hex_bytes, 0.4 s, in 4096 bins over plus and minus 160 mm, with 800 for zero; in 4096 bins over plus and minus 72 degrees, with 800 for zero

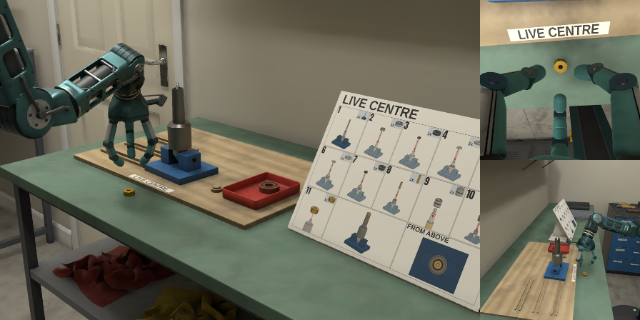R -254 463 1385, 0 100 0, 18 0 -98, 42, tips 0 -29 152, 25 15 153, -25 15 153. Camera 552, 0 32 95, 100 1 0

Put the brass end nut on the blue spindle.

78B860A227FA7FE7D0B74800800800800800800800800800
